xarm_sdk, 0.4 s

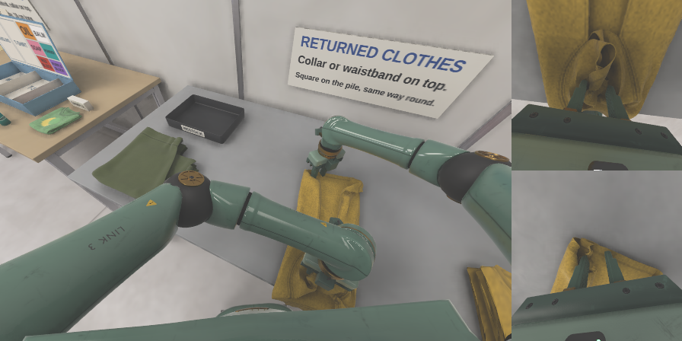R 542 -264 18, 0 0 -100, 32 -95 0, 30. L 218 -174 27, -1 0 -100, -54 -84 1, 35. Base. Head -4 52. Camera 135 -6 585, 61 -4 -79, -7 -100 0
right.set_servo_cartesian([542.0, -264.3, 18.3, 180.0, 0.3, 18.8])
right.set_gripper_position(229)
left.set_servo_cartesian([218.1, -174.2, 27.4, 179.6, 0.3, -32.8])
left.set_gripper_position(272)
base.move(0.0, 0.0, 0.0)
head.move(-4.0, 52.0)

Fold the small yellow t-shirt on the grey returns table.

right.set_servo_cartesian([540.2, -263.4, 40.8, 179.9, 0.3, 18.8])
right.set_gripper_position(230)
left.set_servo_cartesian([219.0, -173.6, 53.4, 179.6, 0.3, -33.3])
base.move(0.0, 0.1, 0.0)
